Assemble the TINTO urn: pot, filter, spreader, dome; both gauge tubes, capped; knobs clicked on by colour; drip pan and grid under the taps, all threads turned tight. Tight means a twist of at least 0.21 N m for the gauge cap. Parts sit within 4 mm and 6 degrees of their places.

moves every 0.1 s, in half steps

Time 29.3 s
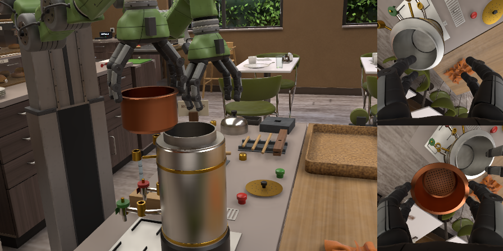C517 R476533435500600500590500543109t518437647i518562647m482562647r482436647e427494492 L510548469507599491581500558096t519558647i518445647m482445647r482554647e477509544

R563526594e530526544 L575512569499462499500t500493500i500512500m500511500r500488500e535528532
R559524590e530516541 L562540571500462497500t500492500i500512500m500512500r500488500e524546539
R554520583 L550560573500462497500t500491500i500512500m500512500r500488500e515558543
R542516566 L540576572500464497500t500491500i500512500m500512500r500488500
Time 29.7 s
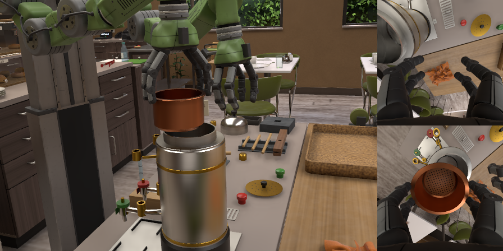C517 R491539456499600500591501542109t518437647i518562647m482562647r482436647e432498501 L527554485511599492559500580069t518547647i518462647m482461647r482538647e482519552

R527508544501500499500 L536580571500466497500t500491500i500512500m500512500r500488500
R511504524 L533582571501466496500t500491500i500505500m500506500r500495500
R502500510 L533582568501466496500t500488500i500505500m500505500r500495500
L533582568500466497500t500488500i500504500m500504500
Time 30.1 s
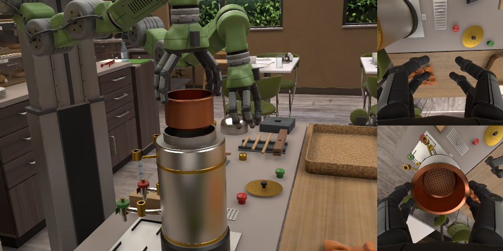C517 R496541462499600501591500542109t518437647i518563647m482562647r482436647e434500504 L535572499515599496537499593047t518535647i518472647m482471647r482528647e482532562

L533582568500466497500t500499499i500504499m500504499r500496499
L534582569500466497500t500493498i500514496m500514496r500486496
L536582571500466497500t500496500i500501500m500501500r500499500
L534580569498466496500t500492499i500508498m500508498r500493498
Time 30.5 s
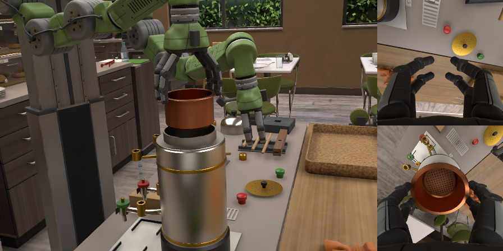C517 R496541462500600501591500542109t518437647i518563647m482562647r482436647e434500504 L542589513517599499513498599029t518526646i518481645m482481645r482519645e482542572

R496498502 L534582569498466496500t500499501i500494502m500494502r500506502
L534582569500466497500m500495501
L534582569500466497500
L534580567498466496500
